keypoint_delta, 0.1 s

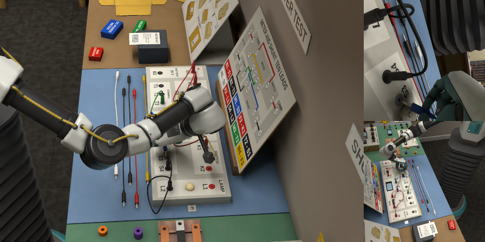R -20 1072 1014, -14 83 54, -97 -1 -25, 0, tips 17 36 106, 19 56 108, 6 45 63, -11 43 56, -22 42 51. Base. Camera 1131, 2 69 72, 100 -3 0

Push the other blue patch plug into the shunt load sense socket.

R502502496504500502495499499t502512494i503488493m500500499r500500500l500500500 B500500500
